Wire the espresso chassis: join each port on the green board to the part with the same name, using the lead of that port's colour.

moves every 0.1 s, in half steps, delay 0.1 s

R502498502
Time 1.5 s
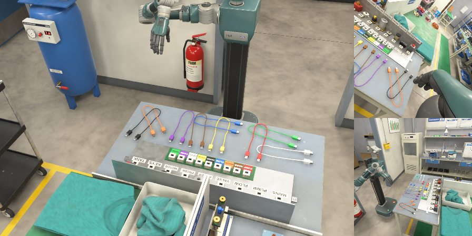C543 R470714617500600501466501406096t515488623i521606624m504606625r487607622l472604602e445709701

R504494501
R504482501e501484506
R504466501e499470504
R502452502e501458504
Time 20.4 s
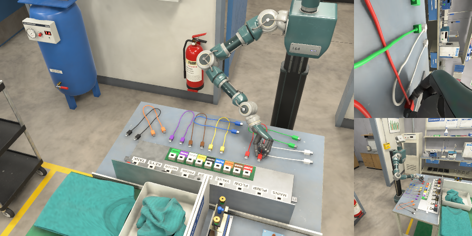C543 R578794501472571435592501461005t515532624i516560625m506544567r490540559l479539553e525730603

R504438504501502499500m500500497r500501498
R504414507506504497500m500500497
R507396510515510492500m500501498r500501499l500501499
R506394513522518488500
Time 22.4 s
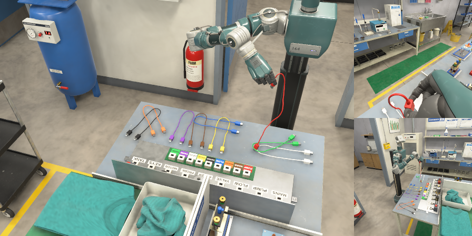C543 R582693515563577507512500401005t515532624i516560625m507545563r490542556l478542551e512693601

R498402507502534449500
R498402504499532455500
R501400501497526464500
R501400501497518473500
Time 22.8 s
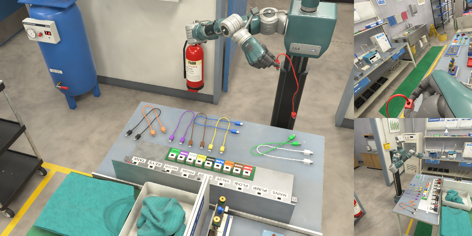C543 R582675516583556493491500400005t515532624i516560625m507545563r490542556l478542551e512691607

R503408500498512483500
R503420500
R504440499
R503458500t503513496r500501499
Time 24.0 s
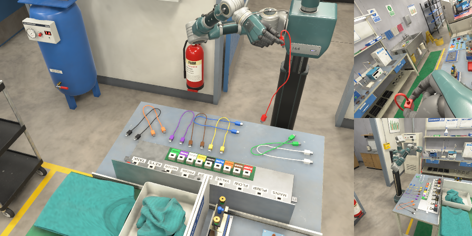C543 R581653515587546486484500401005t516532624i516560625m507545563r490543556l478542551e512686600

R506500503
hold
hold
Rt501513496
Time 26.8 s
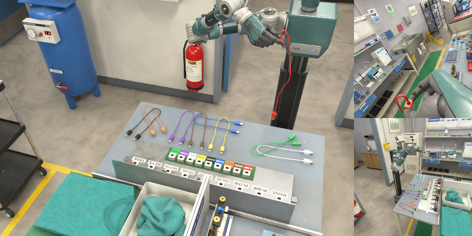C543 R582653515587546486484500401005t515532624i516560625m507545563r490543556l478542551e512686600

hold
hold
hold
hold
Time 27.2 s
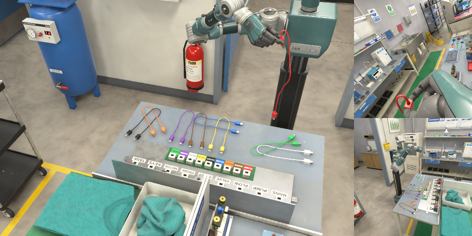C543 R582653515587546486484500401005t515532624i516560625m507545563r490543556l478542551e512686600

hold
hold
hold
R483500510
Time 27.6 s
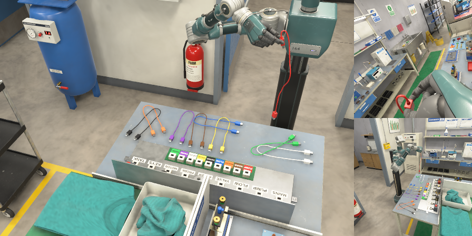C543 R582653515587546486484500401005t515532624i516560625m507545563r490543556l478542551e512686600

R455502522e495498551
R416506538501500504500
R390508549501502507500
R379508554503502516500
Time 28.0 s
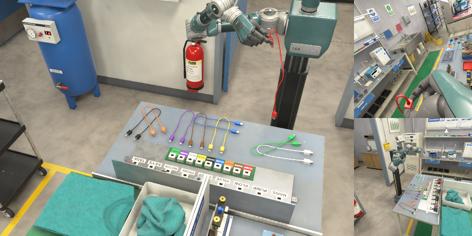C543 R570654520587548486484500401005t515532624i516560625m507545563r490543556l478542551e511686608

R379508554503504524500
R380508552506506533500t502513496
R380510552508508541500
R381512551512508549500
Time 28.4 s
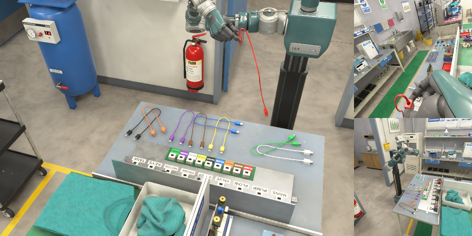C543 R540657532574566484479500402005t515532624i516560625m507545563r490543556l478542551e512683623

R383520550514510554500
R384528548517514560500
R387536546520518566500
R393550540521520568500
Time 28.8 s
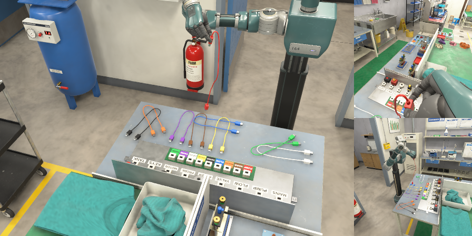C543 R517662541546588487472501404005t515532624i516560625m507545563r490543556l478542551e512682624

R402566532524524565500
R420590522522528553500
R440610508517530539500
R468626494508534517500
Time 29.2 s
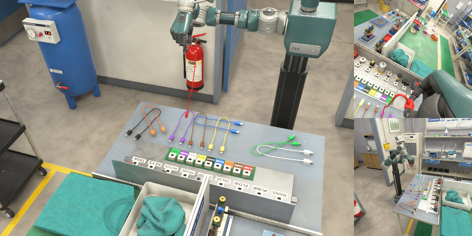C543 R496682548505600499454501411005t515532624i516560625m507545563r490543556l478542551e515680636

R492632480497538497500
R519632467487544485500e515490540
R536628459483548481500
R552618450478548479500
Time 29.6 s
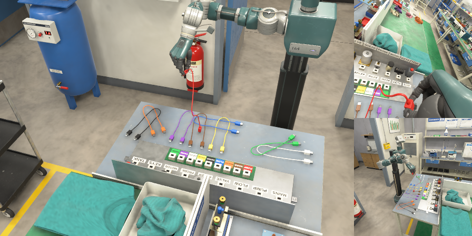C543 R496705543508599494433501426005t515532624i516560625m507545563r490543556l478542551e518678644

R562610443477548480500
R573598434475546485500
R578588429478544488500
R584576420476542489500
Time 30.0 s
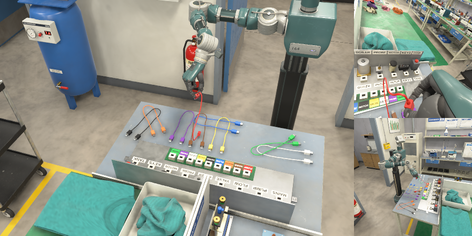C543 R508727530514596474413500451005t515532624i516560625m507545563r490543556l478542551e516681640

R588566415476544489500
R592556411475546493500e491580371
R593550410475548493500
R595546408473550497500
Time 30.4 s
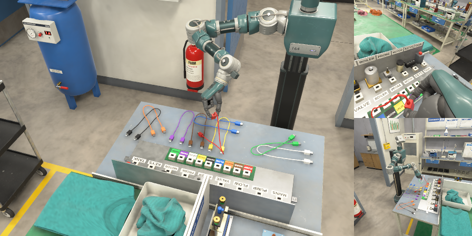C543 R526740512509589456402500480005t515532624i516560625m507545563r490543556l478542551e512695618

R594548407473550497500
R595550405473548500500e570592348
R591556407476544503500e586580357
R584568411480538505500e598572376
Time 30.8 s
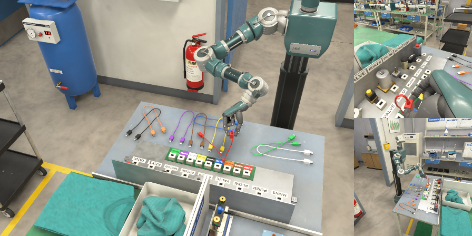C543 R546752490489578439402500518005t515532624i516560625m507545563r490543556l478542551e526718579

R575580419481532503500
R554584437487522504500e592568441
R533580459493512501500e573566477
R512564481e550556501
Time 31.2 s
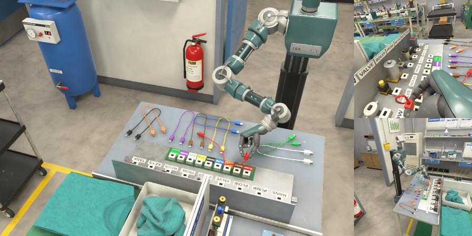C543 R556766477477572435406500533005t515532624i516560625m507545563r490543556l478542551e541729566

R505544493e532542511
R501522499e517522509
R501508499
hold
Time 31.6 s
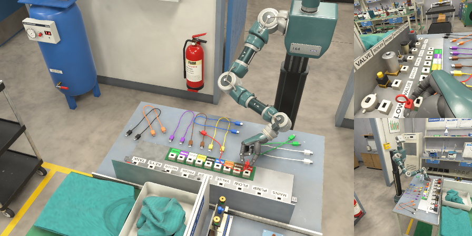C543 R557774475477572434406501534005t515532624i516560625m507545563r490543556l478542551e549738567

hold
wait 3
R501496501
hold
hold
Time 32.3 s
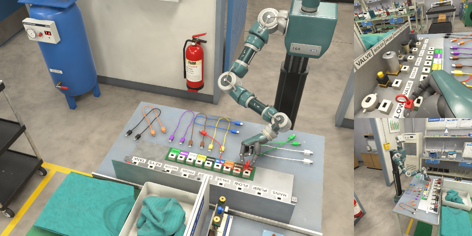C543 R557774475477572434406501534005t515532624i516560625m507545563r490543556l478542551e549738567

hold
R506516503503500500500t502514495e513514505
R510530505e524528508
R510532505503500500500e525530510
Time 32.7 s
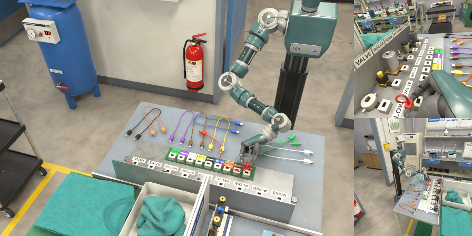C543 R557776475477573435406500534005t515532624i516560625m507545563r490543556l478542551e550738567

R506518503e518520508
R501512501e514514506
R501512501e514514506
R501512501
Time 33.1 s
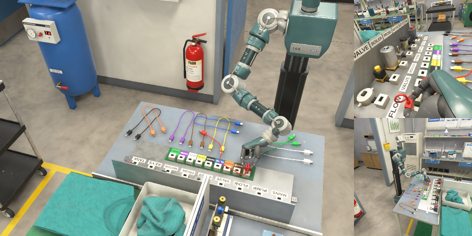C543 R558781475477573436406500534005t516532624i516560625m507545563r490543556l478542551e554744569

R503510503
R503508503
hold
hold
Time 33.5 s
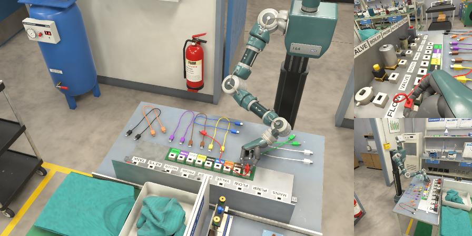C543 R558782476477573436406500534005t517533624i516560625m507545563r490543556l478542551e555745570

hold
R503508500501500501500t502523491i504478491r500500501
R504514499504500504500t503534484i506467483
R506520500t503535482i506466481
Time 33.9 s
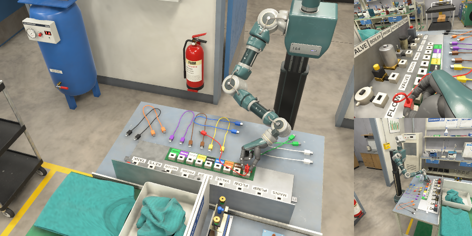C543 R558783475476573436406499534004t517533624i517560625m507545563r490543556l478542551e555745570

R504520502503500503500i505465481r500501500
R504522504503500503500
R506524503t502534483
R504524502503500503500
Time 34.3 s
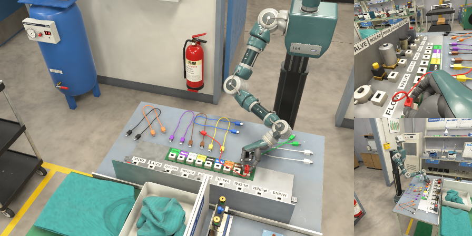C543 R559785476474573437406496534003t518535623i516560625m507545563r490543556l478542551e557745569

R506524503504500502500
R504526504504500502500
R503528503
R504528504
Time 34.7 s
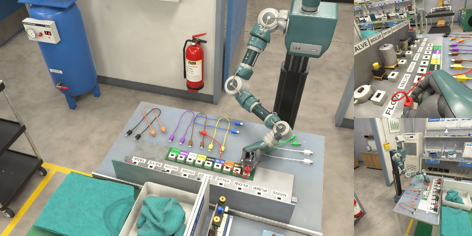C543 R559785476472572436406494534003t519535623i516560625m507545563r490543556l478542551e558746569

hold
hold
Ri507464480r500500499
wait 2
R501510501
R501496499
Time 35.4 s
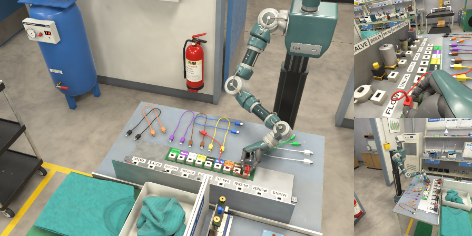C543 R559785476472572436406494534003t520535623i516560625m507545563r490543556l478542551e558746569

R501490499
R503488500
hold
hold
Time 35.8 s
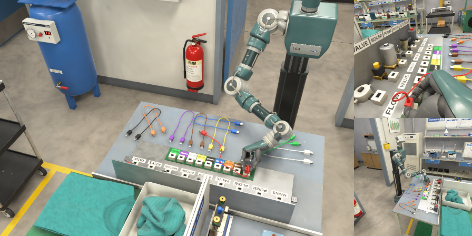C543 R559784475473574438406494534003t517535623i515561625m507545563r490543556l478542551e557745569

hold
R503498503t504534483
hold
hold
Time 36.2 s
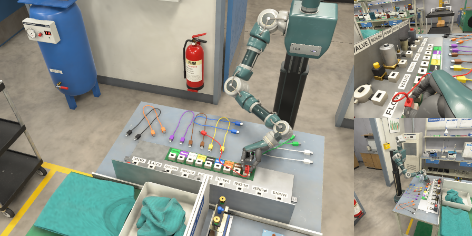C543 R559784475473574438406494534003t517535623i515561625m507545563r490543556l478542551e557745569

hold
R501498501
hold
hold
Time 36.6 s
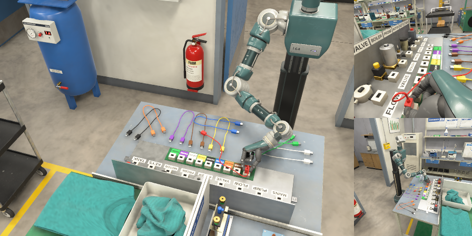C543 R559784475473573438406494534003t517535623i515561625m507545563r490543556l478542551e557745569

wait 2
Rt502518493i503480492
Rt499500500i500499500
Rt500499500i500501500
Rt500499500i500501500
Rt500499500i500501500
Rt501498500i500502500
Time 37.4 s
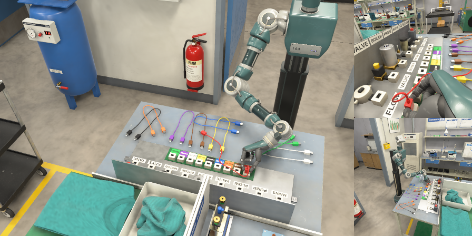C543 R559784475473573438406494534008t517531624i515563626m507545563r490543556l478542551e557745569

Rt500494500i500506499m500498503r500498504l501498502
Rt499494500i500504499m500498505r500499503l500499503
Rt498496501i500503500m500499507r500498507l501498505
Rm500500506l500499504
R503492506r500500504
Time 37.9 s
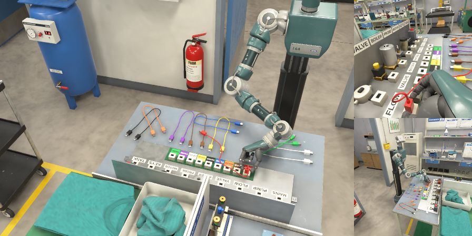C543 R558784475473573438406494534015t516526624i515568625m507543568r490541560l478540554e557745569

R502480514m500501503r500500502l500500502
R493468528500500497500m500500502r500500502
R481464544498500491500m500500502l500500502
R468468554502496487500r500500502
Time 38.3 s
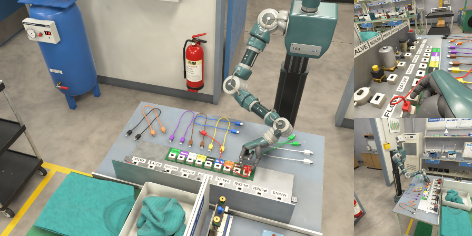C543 R558780479474574438406496534015t515525625i515568625m507543573r490541565l478540558e553745573

R459476556515488487500e435480554
R452482552533476489500t500496500i500504500l501500501e430464545
R450486549550464490500e429452535
R450488546561458490500e437448525
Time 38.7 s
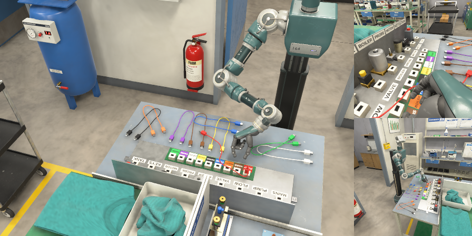C543 R550776489485582444403500526016t515525625i515569626m507543573r490541566l478540559e543742581

R450492546565456495500e446446514
R450496543567456499500e456448505
R450500543566456505500e466452498
R451504542565456509500e476458492
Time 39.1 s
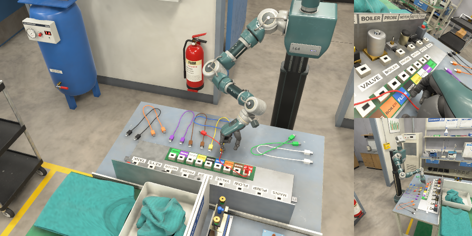C543 R540775500501599483400500496021t515521625i515572626m507543574r490541566l479540560e531731585

R454508542564456514500e482464489
R455512543564456520500
R457514542563456524500
R458520543558458528500
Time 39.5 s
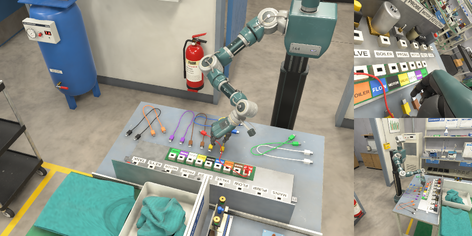C543 R529777510490596527406500466021t515521625i515572626m507543574r490541566l479540560e527724583

R458524543554458532500
R461528541547464531500
R469528534533474524500
R479526524519484515500
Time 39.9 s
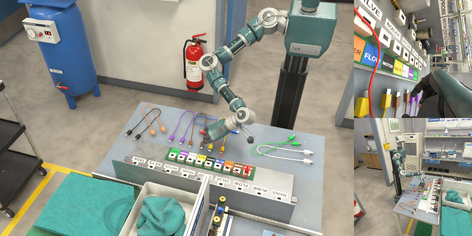C543 R519781519461575554419501441021t515521625i515572626m507543574r490541566l479540560e527721582

R489522515
R497514506
hold
hold
